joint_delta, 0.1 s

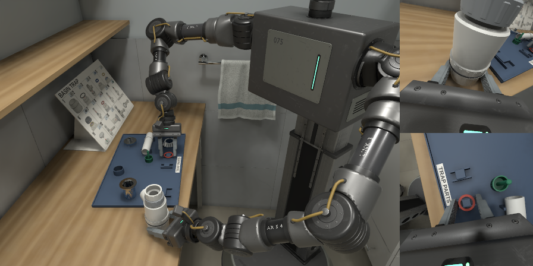R joints 80 67 -123 121 -32 -20 -105, 384 -346 29, 20 28 -94, 81 -59 0, 44. L joints 55 17 -104 70 9 6 -117, 581 -65 18, 36 -86 -36, -92 -39 1, 65. Torso joints 810. Base. Camera 815 502 729, -48 -69 -54, -81 58 -2

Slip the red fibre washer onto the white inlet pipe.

R500500500500500500500491 L500500500500499501501490
